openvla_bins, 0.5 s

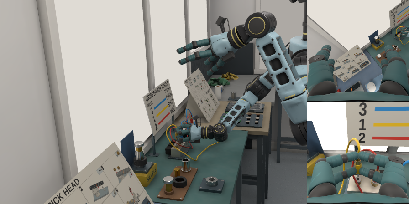R 103 151 1690, -96 3 29, 27 -29 92, 0, tips 19 -5 109, 19 7 109, -19 10 108, -19 -10 108. L 130 -122 1048, -69 37 62, 71 18 68, 112, tips 19 66 131, 19 -66 131, -19 -66 131, -19 66 131. Base. Camera 737, -7 -96 -27

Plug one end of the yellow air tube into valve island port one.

128 128 128 127 129 129 0 128 128 128 128 128 128 128 128 128 128 128 128 128 128 128 128 128 128 255 128 128 128 128 128 128 128 128 128 128 128 128 128 128 128
